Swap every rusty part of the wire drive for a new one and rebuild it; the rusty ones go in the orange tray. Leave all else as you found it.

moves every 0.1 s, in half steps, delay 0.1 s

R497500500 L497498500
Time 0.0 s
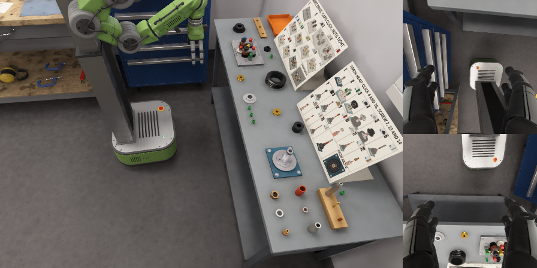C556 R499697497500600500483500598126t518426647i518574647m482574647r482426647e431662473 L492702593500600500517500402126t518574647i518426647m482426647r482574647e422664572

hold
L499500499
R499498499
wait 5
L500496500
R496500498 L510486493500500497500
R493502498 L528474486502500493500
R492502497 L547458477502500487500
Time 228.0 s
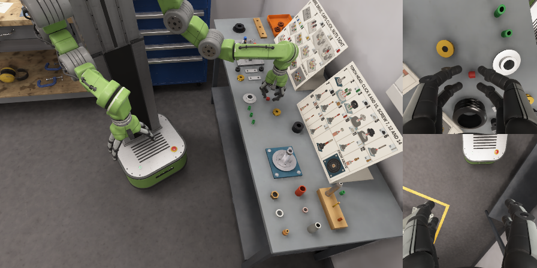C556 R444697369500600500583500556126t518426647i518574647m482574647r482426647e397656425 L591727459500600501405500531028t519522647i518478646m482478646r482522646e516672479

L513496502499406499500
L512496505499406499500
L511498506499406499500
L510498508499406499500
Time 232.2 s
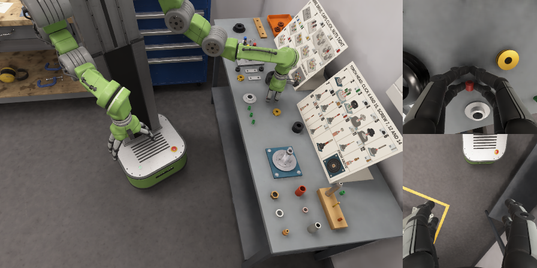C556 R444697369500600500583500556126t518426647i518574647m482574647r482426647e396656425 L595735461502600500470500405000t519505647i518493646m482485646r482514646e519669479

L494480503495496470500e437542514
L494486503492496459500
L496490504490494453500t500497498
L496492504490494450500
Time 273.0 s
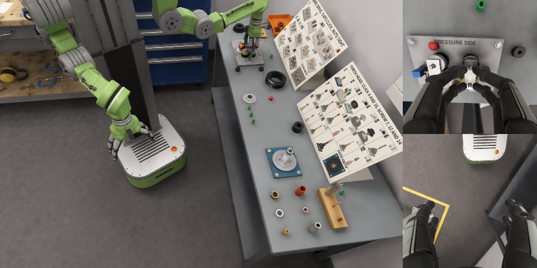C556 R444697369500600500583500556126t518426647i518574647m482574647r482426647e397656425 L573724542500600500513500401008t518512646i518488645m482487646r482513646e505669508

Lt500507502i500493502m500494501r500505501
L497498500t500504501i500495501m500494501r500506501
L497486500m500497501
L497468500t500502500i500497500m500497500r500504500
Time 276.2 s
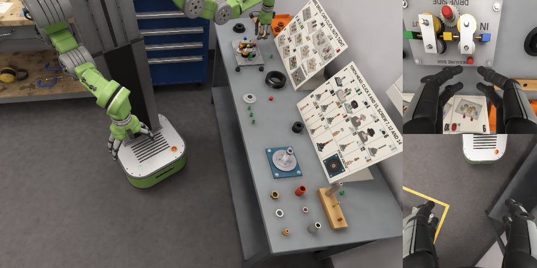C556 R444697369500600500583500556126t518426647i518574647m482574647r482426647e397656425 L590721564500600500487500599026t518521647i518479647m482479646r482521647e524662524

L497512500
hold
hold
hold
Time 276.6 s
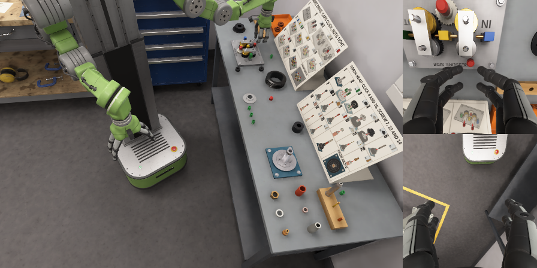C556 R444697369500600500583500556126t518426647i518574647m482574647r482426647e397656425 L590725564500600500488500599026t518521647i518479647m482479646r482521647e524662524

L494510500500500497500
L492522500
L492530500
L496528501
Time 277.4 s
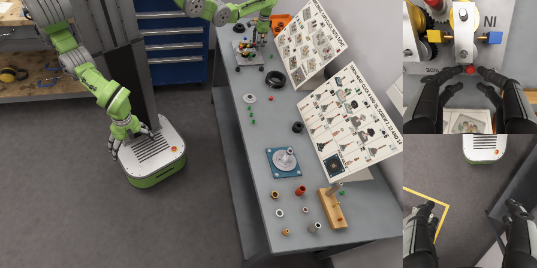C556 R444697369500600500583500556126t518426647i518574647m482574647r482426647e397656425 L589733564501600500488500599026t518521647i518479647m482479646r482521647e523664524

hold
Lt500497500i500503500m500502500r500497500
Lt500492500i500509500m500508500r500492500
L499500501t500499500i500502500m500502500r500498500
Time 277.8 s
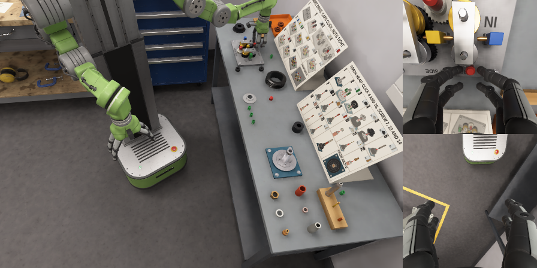C556 R444697369500600500583500556126t518426647i518574647m482574647r482426647e397656425 L589733564501600500488500599023t518519647i518480647m482480646r482520647e523664524

Lt500495499i500508498m500508498r500492498
Lt500499500i500501500m500503500r500497500
Lt501500500m500504500r500496500
Lt500501500i500499500m500503501r500497501
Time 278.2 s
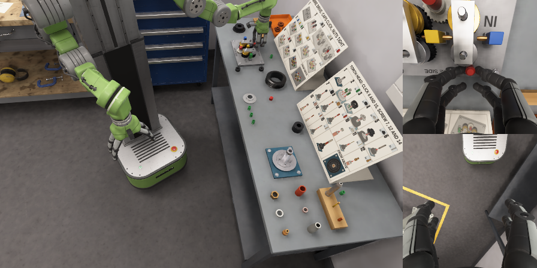C556 R444697369500600500583500556126t518426647i518574647m482574647r482426647e397656425 L589734564501600500488500599016t518516647i518484647m482487646r482514646e523664524

Lt500498499i500504498m500501499r500499499
Lt500493498i500509497m500506497r500494497
Lt500490496i500514495m500510495r500490495
Lt500490496m500510496r500490496
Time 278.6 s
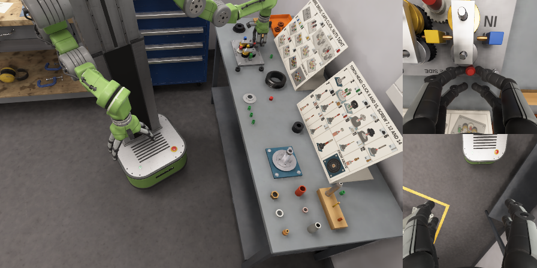C556 R444697369500600500583500556126t518426647i518574647m482574647r482426647e397656425 L589734564501600500488500599014t518515646i518486646m482490645r482510645e523664524

Li500513495
Lt500491497m500505498
hold
hold
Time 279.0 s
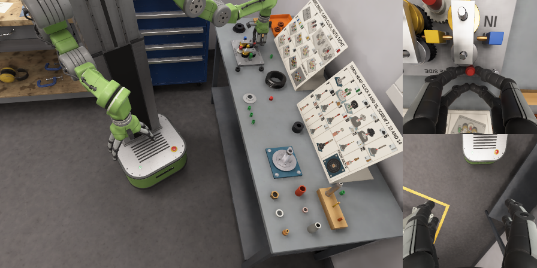C556 R444697369500600500583500556126t518426647i518574647m482574647r482426647e397656425 L589734564501600500488500599012t519515646i518486646m482494643r482506643e523664524

L497490500
L497478500
L497460500
L497444500
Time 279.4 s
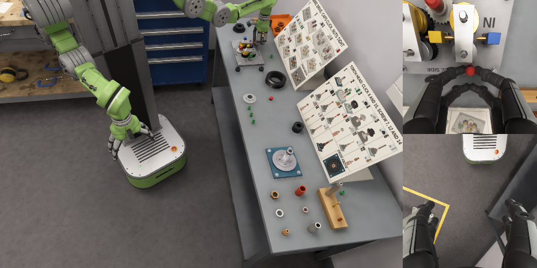C556 R444697369500600500583500556126t518426647i518574647m482574647r482426647e397656425 L589729564501600500488500599012t519514646i518486646m482494643r482506643e523664524

L497432500
L493428498
L476432492e489506494
L460448485e477520489
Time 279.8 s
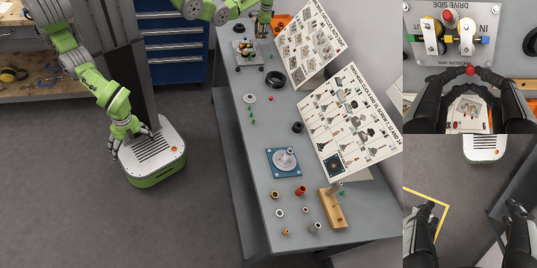C556 R444697369500600500583500556126t518426647i518574647m482574647r482426647e397656425 L588717564501600500488500599012t519514646i518486646m482494643r482506643e522663524

L457490485e474526489
L468526488e477524489
L482538495e485518492
L494528500e495508497
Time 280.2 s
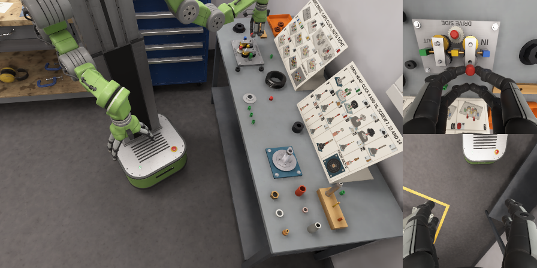C556 R444697369500600500583500556126t518426647i518574647m482574647r482426647e397656425 L581716561501600500488500599012t519514646i518486646m482494643r482506643e517668521

L497516500e499504499
Le499502499
hold
hold
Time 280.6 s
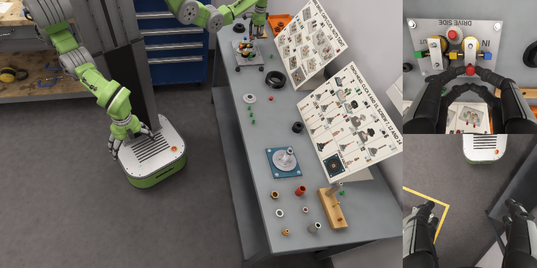C556 R444697369500600500583500556126t518426647i518574647m482574647r482426647e397656425 L581720561501600500488500599012t519514646i518486646m482494643r482506643e516670520

hold
hold
L499502499
L499508499
L497510500501500501500
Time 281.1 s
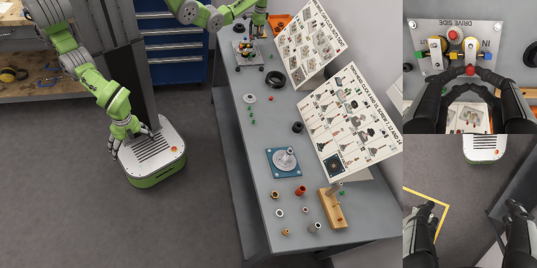C556 R444697369500600500583500556126t518426647i518574647m482574647r482426647e397656425 L581720561501600500488500599012t519514646i518486646m482494643r482506643e516670520

L497510500
L497510500
L497508500
L497504500
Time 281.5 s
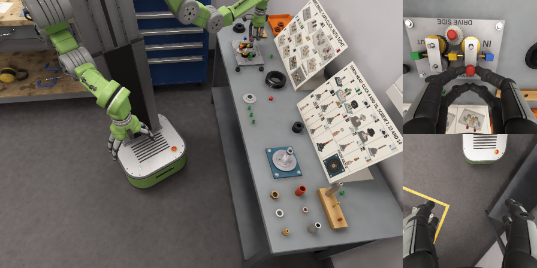C556 R444697369500600500583500556126t518426647i518574647m482574647r482426647e397656425 L581722561500600501488499599012t519515646i518486646m482494643r482506643e516670520

hold
hold
L497500500t500493498i500509497m500504499r500496499
Lt500498499i500503499m500501499r500499499
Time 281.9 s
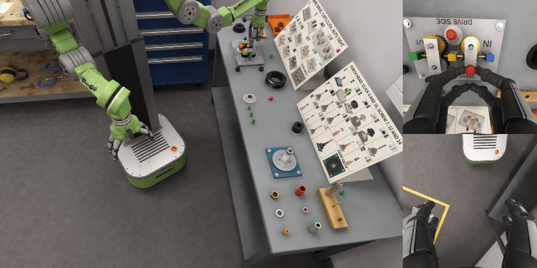C556 R444697369500600500583500556126t518426647i518574647m482574647r482426647e397656425 L581723561500600501488499599012t519515646i518486646m482494643r482506643e516670520

L497500500t500501500i500499500m500499500r500501500
Lt500501500i500499500m500499500r500501500
Lt500502500i500498500m500498500r500502500
Lt500502500i500498500m500497500r500503500
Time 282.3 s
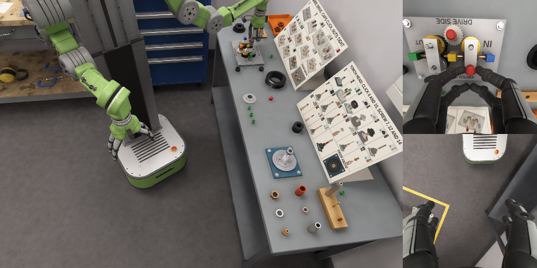C556 R444697369500600500583500556126t518426647i518574647m482574647r482426647e397656425 L581723561500600501488499599016t519516647i518485646m482493644r482508644e516670520

L499488499t500504500i500496500m500496500r500504500
L499478499t500497500i500502500m500497503r500503503
L500474500t500495500i500504500r500501503
L497476500
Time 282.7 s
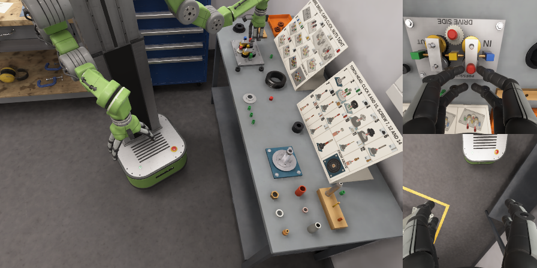C556 R444697369500600500583500556126t518426647i518574647m482574647r482426647e397656425 L581721561500600501488499599021t519519647i518482646m482489644r482511644e516670520

L497484500t500495500i500504500m500503501r500496501
Lt500495500i500504500m500505500r500495500
Lt500495500i500504500m500505500r500495500
Lt500495500i500505500m500505500r500495500
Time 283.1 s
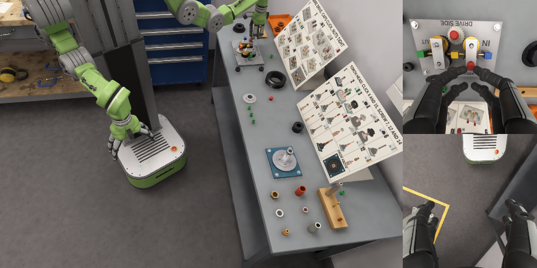C556 R444697369500600500583500556126t518426647i518574647m482574647r482426647e397656425 L581718561500600501488499599008t519512647i518488646m482490647r482509647e516669520

Lt500495500i500505500m500504500
Lt500495500i500505500
L497502500t500499499i500501499r500496498
L497506500t500495498i500507497m500509496r500491496
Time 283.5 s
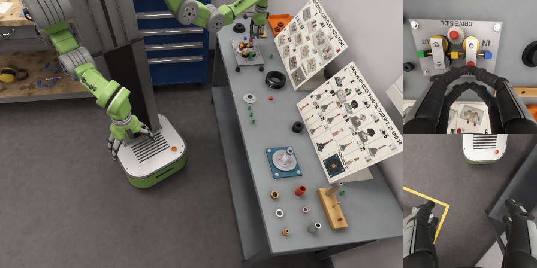C556 R444697369500600500583500556126t518426647i518574647m482574647r482426647e397656425 L581718561500600501488499599000t519506647i518492647m482493648r482507648e516669520

L497508500i500506498m500508497r500492497
L499508501i500506498
L497512500
L499516499t500494498i500509496m500511495r500488495
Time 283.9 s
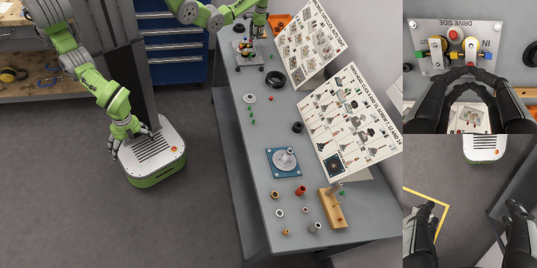C556 R444697369500600500583500556126t518426647i518574647m482574647r482426647e397656425 L581719561500600501488499599000t519505646i518493647m482494647r482506647e516669520

hold
L497514497
hold
Lt500495498
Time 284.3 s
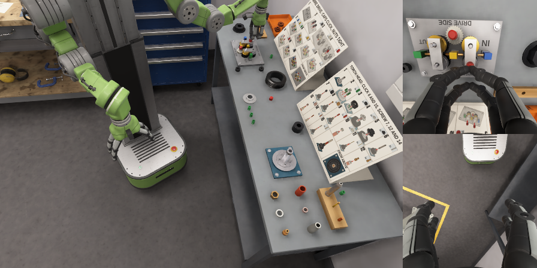C556 R444697369500600500583500556126t518426647i518574647m482574647r482426647e397656425 L581720561500600501488499599000t519504646i518492647m482494647r482505647e517669520

L497512497r500489495
L497498497t500500499i500504498m500505497r500495497
L497482494497498500500t500510500i500494499m500494499r500507499
L501460480499494499500t500515500i500487500m500486499r500515499
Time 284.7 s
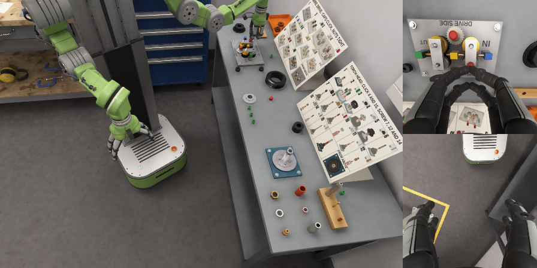C556 R444697369500600500583500556126t518426647i518574647m482574647r482426647e397656425 L581719561499600501488499599000t519506646i518493646m482494647r482506647e517669520

L505448458499488499500t500514501i500487501m500486500r500515500
L510466424500480500500
L514494396500472500500t500503500
L519508383500470500500i500498500e496516447
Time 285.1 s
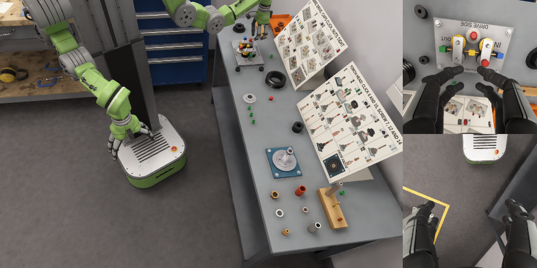C556 R444697369500600500583500556126t518426647i518574647m482574647r482426647e397656425 L583712546500600501474499597025t519521647i518480647m482480647r482521647e516669513

L519510383499470501500e497514449
L519510383497470500500e500508452
L519510386497468500500e501506453
L517510388497468500500
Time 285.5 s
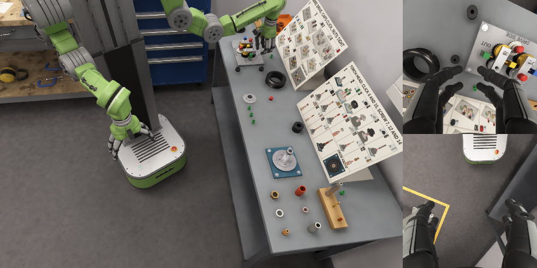C556 R444697369500600500583500556126t518426647i518574647m482574647r482426647e397656425 L588714524500600501455499589026t519521646i518479647m482479647r482521647e516671505

L518510385499468499500
L518508385499470499500
L518510385500470500500
L518508385499470501500
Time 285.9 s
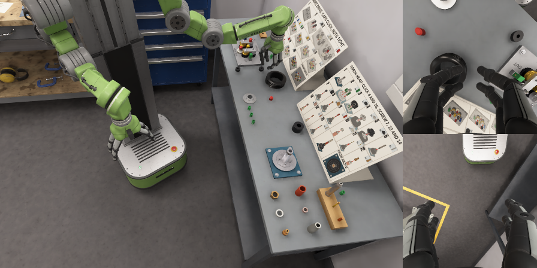C556 R444697369500600500583500556126t518426647i518574647m482574647r482426647e397656425 L592717500500600501436500577026t519521646i518479647m482479647r482521647e516671495

L519508386497470500500
L517510390499470499500
L514514399499472499500
L510526427499480499500
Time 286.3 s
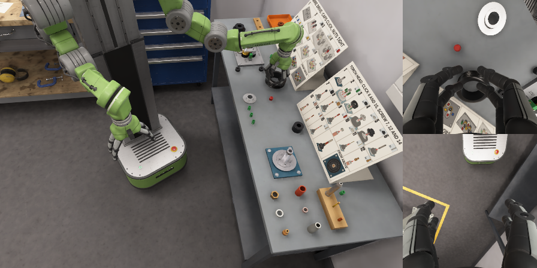C556 R444697369500600500583500556126t518426647i518574647m482574647r482426647e397656425 L596720476499600501420499561026t519521646i518479647m482479647r482521647e520668486

L504538456499488499500
L500538482
L499526496
L499512501
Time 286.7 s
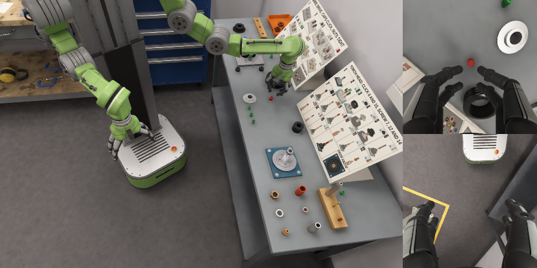C556 R444697369500600500583500556126t518426647i518574647m482574647r482426647e397656425 L598727467499600501416499554026t519521646i518479647m482479647r482521647e522668481

hold
hold
hold
L496512501499500499500
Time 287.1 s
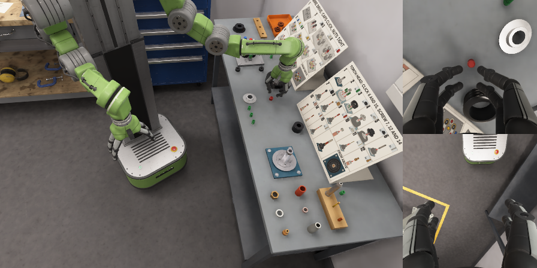C556 R444697369500600500583500556126t518426647i518574647m482574647r482426647e397656425 L598728467500600500416500554026t519521646i518479647m482479647r482521647e522668481

L491524502
L491530502
L496528501
L497524500
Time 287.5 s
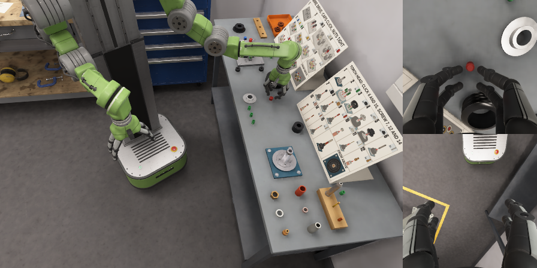C556 R444697369500600500583500556126t518426647i518574647m482574647r482426647e397656425 L597734467500600500416500554026t519521646i518479647m482479647r482521647e521670482

L499516499
hold
hold
hold
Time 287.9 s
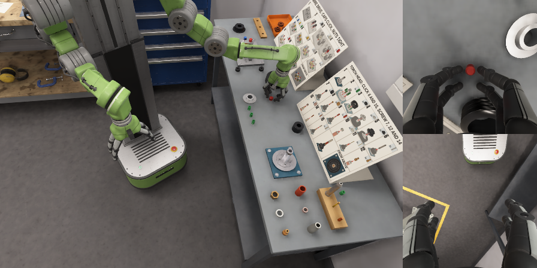C556 R444697369500600500583500556126t518426647i518574647m482574647r482426647e397656425 L597737467500600500416500554026t519521646i518479647m482479647r482521647e521671481

Lt500498500i500503500m500504500r500497500
Lt500492500i500509500m500506500r500491500
Lt500490500i500510500r500494500
Lt500495500i500505500m500506500r500494500
Lt500499499m500503499
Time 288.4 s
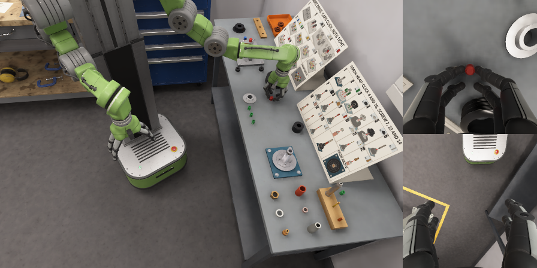C556 R444697369500600500583500556126t518426647i518574647m482574647r482426647e397656425 L597737467500600500416500554015t519515647i518484648m482484647r482515647e521671482

Lt500496498i500508497m500506498r500494498
Lt500492497i500513495m500509496r500490496
Lt500490496i500515493m500511495r500488494
Li500514494r500491496
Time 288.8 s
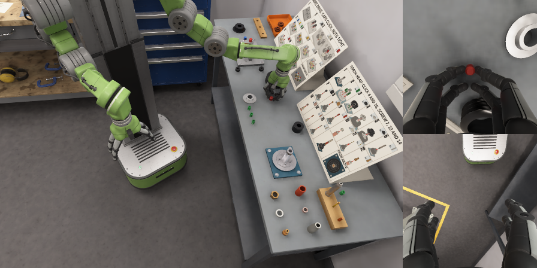C556 R444697369500600500583500556126t518426647i518574647m482574647r482426647e397656425 L597737467500600500416500554013t519515647i518485647m482492644r482508645e521671482

Lt500489496i500515494m500506497
Li500514495m500506498
hold
Lt500493498i500510497m500502500r500498500
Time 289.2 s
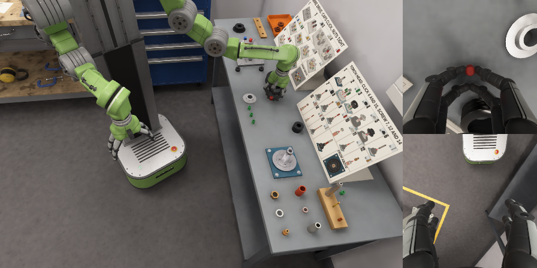C556 R444697369500600500583500556126t518426647i518574647m482574647r482426647e397656425 L597737467500600500416500554012t519514647i518486647m482494643r482506644e521671482

Lt500495499i500507498m500498501r500501501
L497492500
L497482500t500495498
L499462501
